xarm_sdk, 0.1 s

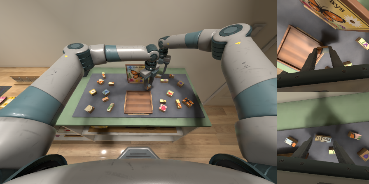R 761 -177 66, 0 1 -100, -26 -97 -1, 78. L 590 -76 91, 1 -1 -100, 66 -75 2, 42. Base. Head 0 52. Camera 133 -1 607, 61 0 -79, 0 -100 0
right.set_servo_cartesian([761.1, -177.2, 65.5, -179.7, 0.0, -15.0])
right.set_gripper_position(515)
left.set_servo_cartesian([590.1, -75.6, 90.9, 179.0, -0.2, 41.2])
left.set_gripper_position(280)
base.move(0.0, 0.0, 0.0)
head.move(-0.2, 52.0)

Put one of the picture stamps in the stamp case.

right.set_servo_cartesian([761.0, -177.4, 65.6, -179.7, -0.1, -15.0])
left.set_servo_cartesian([560.5, -10.0, 89.2, 179.5, 0.1, 71.2])
left.set_gripper_position(214)
base.move(-0.2, 0.1, 0.0)
